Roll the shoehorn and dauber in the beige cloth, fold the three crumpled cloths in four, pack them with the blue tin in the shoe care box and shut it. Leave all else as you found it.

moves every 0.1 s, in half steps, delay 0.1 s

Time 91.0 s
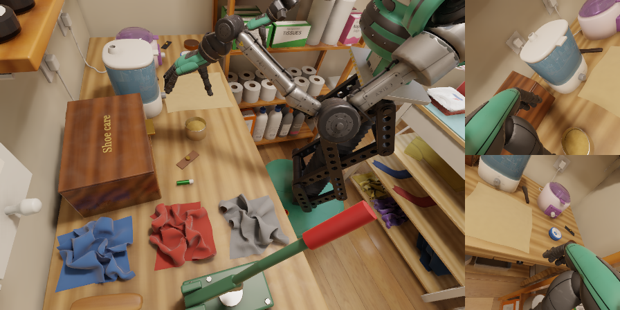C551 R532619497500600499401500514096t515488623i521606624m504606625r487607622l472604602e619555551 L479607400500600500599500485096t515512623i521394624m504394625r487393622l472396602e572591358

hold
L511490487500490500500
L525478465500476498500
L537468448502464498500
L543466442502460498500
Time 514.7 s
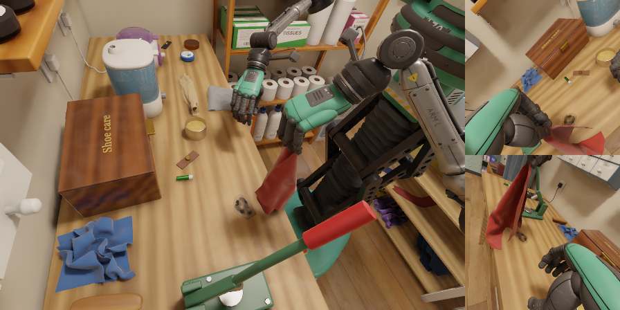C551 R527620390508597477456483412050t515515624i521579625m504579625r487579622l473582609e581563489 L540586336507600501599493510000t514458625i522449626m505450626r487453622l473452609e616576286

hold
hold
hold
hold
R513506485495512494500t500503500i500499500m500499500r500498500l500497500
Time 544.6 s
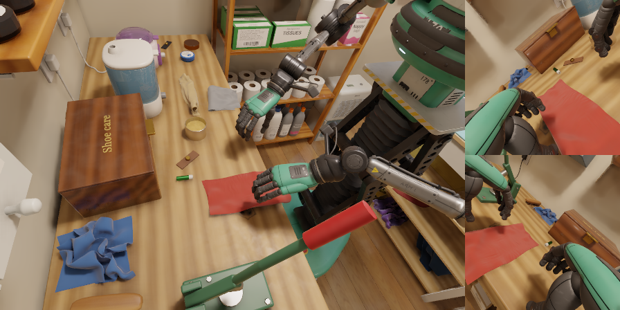C551 R531630379490597479423479440061t515509624i521585625m504585625r487586622l473588609e601585475 L541633334479598506598521500061t515490625i521414625m504414626r487413621l472411609e646580282

R500500500 L500500500t500502500
hold
hold
R525512467490506503500 L522508502507500507500t500499500i500501500m500501500r500502500l500501500
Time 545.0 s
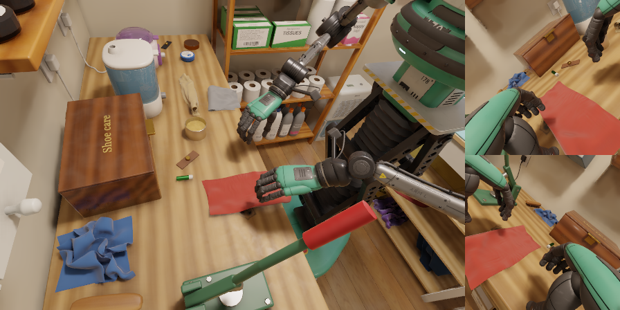C551 R531630378490597479423479440061t515509624i521585625m504585625r487586622l473588609e601585475 L541633333479598507598521499063t515493624i521414625m504414625r487413621l472411609e646580282

R548524435482512506500 L545516504513502515500
R568532415477514508500 L563520506518504520500r500501500
R565530419477512510500 L561520508518504520500
R553534449481508514500 L549528511512504521500
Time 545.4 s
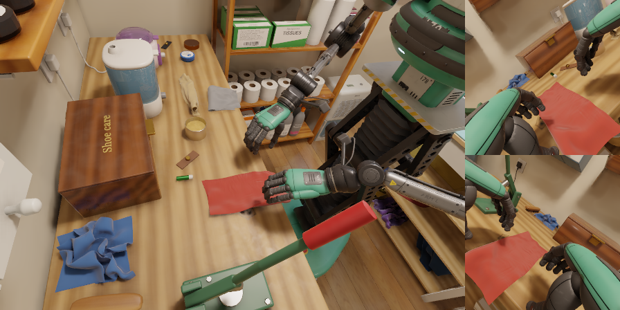C551 R540635366485594468420469449061t515509624i521585625m504585625r487586622l473588609e617592462 L549636335470594516595531500062t515492624i521415625m504415625r487414621l472412609e659578283

R536536478486504517500 L536534515506502522500
R528538499488500519500 L528538517502500524500
R526540500488500519500 L524542518500498524500
R520552494486500521500 L513554513498500526500
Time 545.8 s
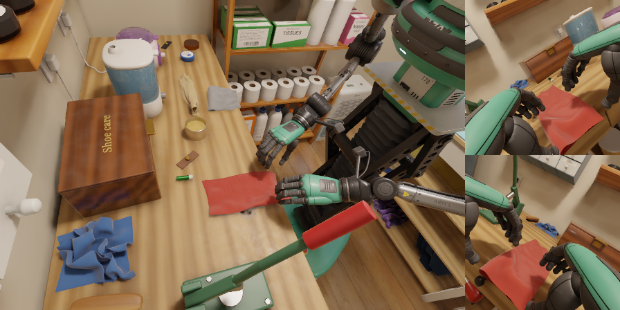C551 R547642361473587460423455454061t515509624i521585625m504585625r487586622l473588609e632592455 L556642338456587521589545501062t515492624i521415625m504415625r487414621l472412609e674584300

R511560485486500523500 L505562508498500524500
R505544487492500517500 L501548506498500516500
R501518492497500506500 L498520504
hold
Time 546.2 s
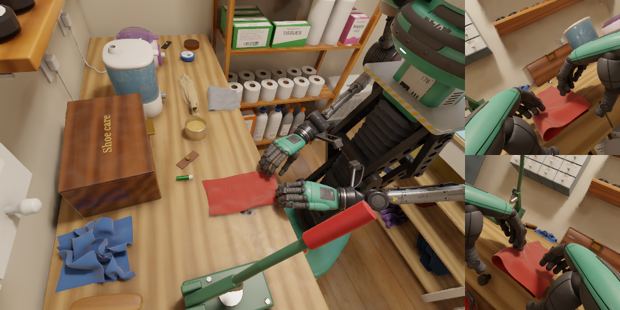C551 R549651359462580454430443458061t515509624i521585625m504585625r487586622l473588609e641592443 L557652339444580520582557501062t515492624i521415625m504415625r487414621l472412609e677589324

L498498500
hold
hold
hold
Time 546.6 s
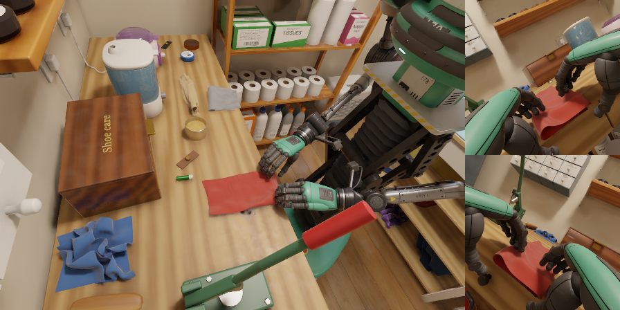C551 R549651359462580454429443458061t515509624i521585625m504585625r487586622l473588609e640592443 L557652339444580520582557500062t515492624i521415625m504415625r487414621l472412609e677589324

R498498500 L498498500
hold
hold
hold
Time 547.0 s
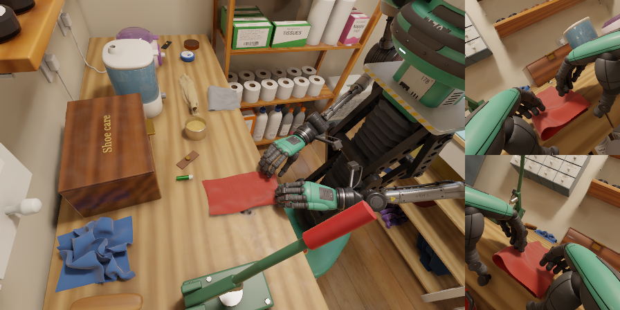C551 R549651359462580454429443458061t515509624i521585625m504585625r487586622l473588609e640592443 L556652339444580520582557501062t515492624i521415625m504415625r487414621l472412609e677589324

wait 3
Re495502509
Le501500510
hold
R502500500e493500509
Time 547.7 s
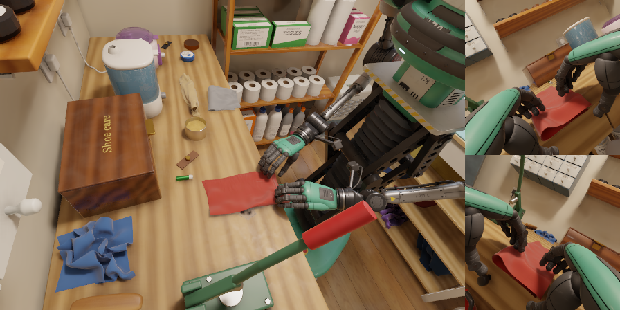C551 R549651359462580454429443458061t515509624i521585625m504585625r487586622l473588609e639592444 L556652339444580520582557501062t515492624i521415625m504415625r487414621l472412609e677589325

R502500500
L500500500
hold
Re491502511
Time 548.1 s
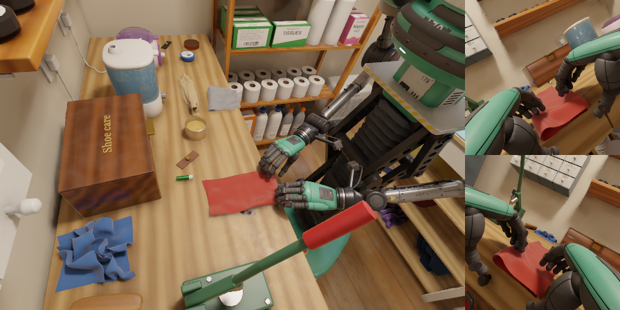C551 R549651359462580454429443458061t515509624i521585625m504585625r487586622l473588609e638592445 L556652340444580520582557501062t515492624i521415625m504415625r487414621l472412609e677589326

hold
hold
R495510494493498513500t500496500i500504500m500504500r500504500l500503499e447510535 L494512499501500514500t500504500i500496500m500496500r500496500l500497499
R491522491486498521500l500504499e412516545 L488522499500500526500
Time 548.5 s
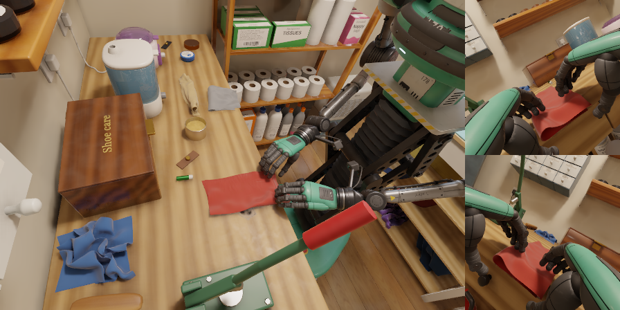C551 R549651359462580453430442459062t515508624i521585625m504585625r487586622l473588609e635593448 L556652340444580520582558500062t515492624i521415625m504415625r487414621l472412609e676589329

R478526496488500521500l500503499e412516528 L478524502500500524500e456518568
R467514491491500513500e440512500 L466512499500500516500e459518512
R466504485497500506500i500501500 L465504491e468514485
R477500486t500502500i500498500m500498500r500498500l500498501 L473500493t500497500i500502500m500502500r500503500l500502501e480508482
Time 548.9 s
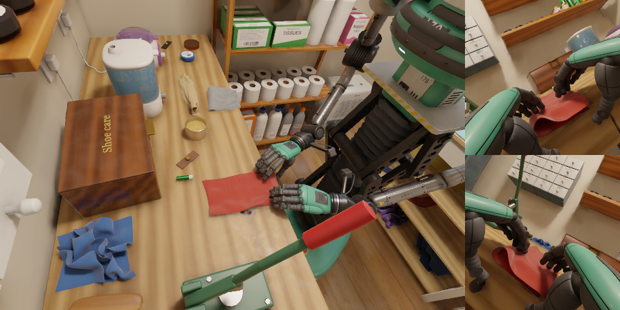C551 R544655357452571447438431463069t515505624i521589625m504589625r487589622l473591608e621596451 L551655340432570520572569501069t515495624i521411625m504411625r487410621l472409608e668593337

R489496491t500506500i500497500m500499500 L487496495t500494500i500503500m500501500r500507500l500506501
R498494498500500498500t500503500i500498500m500498500l500496501 L498494500500500498500t500497500m500502500r500502500l500504501
R504492504t500504500i500498500r500494500l500494500 L504494502t500496500i500502500r500505500l500504500
R505494506502500498500t500511500i500493500m500496500r500493500l500494500 L506494501500500496500t500489500i500507500m500504500r500504500l500503500
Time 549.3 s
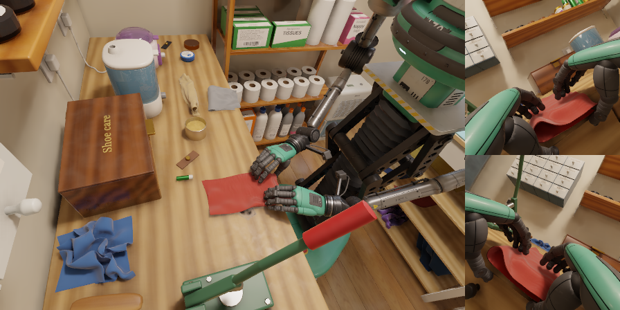C551 R542654355453571447438431463063t515509624i521586625m504587625r487587622l473588610e621596450 L548655338432571520573569501063t515491624i521414625m504413625r487415621l472414609e668593334

R504494504502500498500t500504500i500495500m500495500r500496500l500498500 L506494501t500496500i500505500m500505500r500504500l500502500
R504494500502500498500t500504500i500495500m500495500r500496500l500497500 L504494500t500496500i500505500m500505500r500504500l500504500
R506494499502500498500i500497500m500495500r500497500 L504494500500500498500i500503500m500505500l500503500
R504494502502500498500t500503500i500495500m500495500r500495500l500496500 L504494500t500497500i500505500m500505500r500505500l500504500
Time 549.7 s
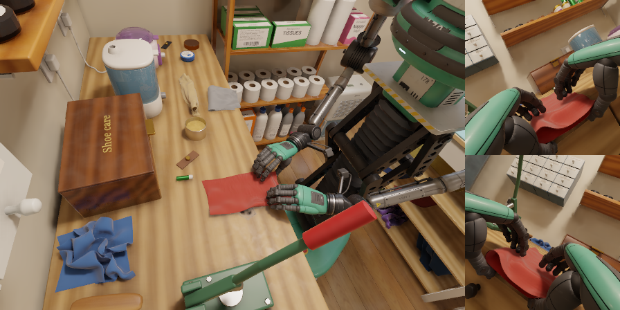C551 R543653356454572448437432462052t515515624i521580625m504582625r487581622l473582609e623595450 L549653339433572520574568501051t515485624i521420625m504418625r487420621l472418609e670592333

R502492504t500503500i500495500m500495500r500496500l500496500 L506494501500500496500t500497500m500505500l500503500
R504494504500500498500t500504500i500495500m500495500r500495500l500496500 L504494502t500496500m500501500r500505500l500505500
R504494504502500496500t500504500i500496500m500495500r500496500l500496500 L504494500500500498500t501484497i500508499m500504499r500505500l500505500
R504494502t500504500i500495500m500495500r500495500l500496500 L504492500500500498500t502474494i500513498m500507498l500504500
